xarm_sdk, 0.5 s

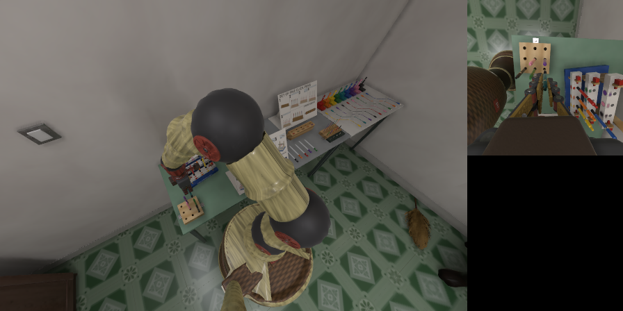R 432 163 201, 2 3 -100, 100 0 2, 10. Camera 34 152 969, 47 -33 -82, -58 -82 0
arm.set_servo_cartesian([432.3, 162.9, 201.4, 178.7, -1.9, 90.0])
arm.set_gripper_position(61)

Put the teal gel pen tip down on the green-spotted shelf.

arm.set_servo_cartesian([521.8, 151.4, 265.7, 179.5, -1.4, 91.3])
arm.set_gripper_position(56)
